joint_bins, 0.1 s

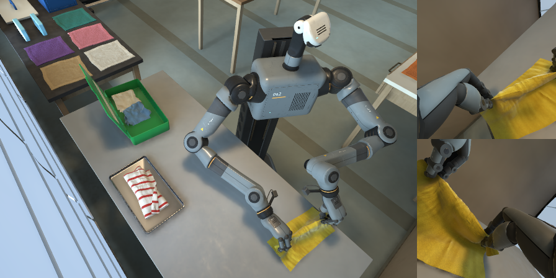R joints 19 47 -42 103 -4 -25 56, 642 -132 53, 50 21 -84, 77 33 54, 0, tips 15 40 125, 24 50 125, 6 52 126, -13 48 121. L joints 62 38 -68 107 35 -97 99, 585 38 101, -1 0 -100, -92 -39 1, 0, tips 16 -38 124, 24 -51 125, 6 -52 125, -13 -47 121. Torso joints 631. Base. Camera 874 -502 1106, -59 12 -80, 17 99 3

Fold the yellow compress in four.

139 135 122 131 144 120 126 0 128 128 128 128 128 128 128 128 128 128 128 128 128 129 128 130 126 129 128 0 128 128 128 128 128 128 128 128 128 128 128 128 128 128 128 128
